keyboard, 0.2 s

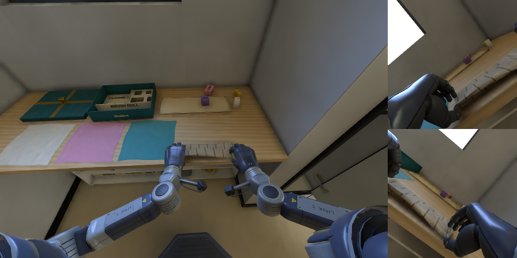R 170 547 335, -8 83 56, -12 -56 82, 22, tips 15 28 124, 21 65 125, 4 66 126, -13 66 122, -27 68 109. L -52 547 342, 3 83 56, -4 56 -83, 22, tips 15 -28 124, 21 -66 125, 4 -65 125, -13 -66 121, -28 -68 110. Base. Camera 1417, 0 74 67, 100 0 0

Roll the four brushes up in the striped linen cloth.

R> d1 s4 k2 x1 L> s4 k2
